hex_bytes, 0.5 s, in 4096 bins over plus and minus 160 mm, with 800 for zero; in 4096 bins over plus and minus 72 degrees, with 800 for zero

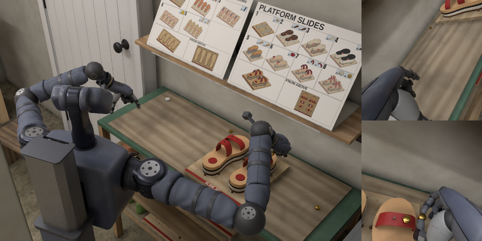R 323 1076 1246, -6 98 18, 87 -3 49, 4, tips 18 33 106, 18 59 108, 7 44 68, -10 41 61, -22 40 55. L -248 1070 1546, 0 100 0, -96 0 -29, 72, tips 15 12 123, 15 -105 123, 6 -43 74, -10 -41 66, -22 -39 60. Base. Camera 1991, -1 59 81, 100 1 0

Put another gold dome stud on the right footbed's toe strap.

A497067C77E97E593AFFC8028197FF80B7E87F98008017DE80280C7E77FF80D7F180080080080080080040D800800800800800800800800800800800800800800800800800800
